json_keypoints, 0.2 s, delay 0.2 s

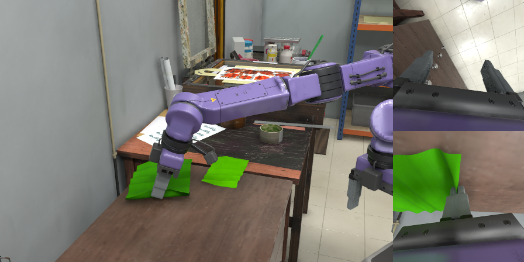R 739 -390 24, 28 -19 -94, 55 83 0, 2. L 423 -30 33, 0 0 -100, 0 100 0, 94. Camera 1141 352 545, -52 -75 -40, -82 58 -1
{"right": {"points": [705.5, -366.6, 137.2, 733.2, -398.6, 24.4, 745.2, -380.5, 24.3]}, "left": {"points": [423.5, -29.8, 153.1, 423.4, 27.2, 33.1, 423.5, -86.8, 33.1]}}

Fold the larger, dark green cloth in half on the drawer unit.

{"right": {"points": [715.5, -338.5, 138.2, 747.1, -366.9, 25.5, 757.3, -349.7, 25.8]}, "left": {"points": [423.4, -29.6, 153.0, 423.3, 27.4, 33.0, 423.4, -86.6, 33.0]}}
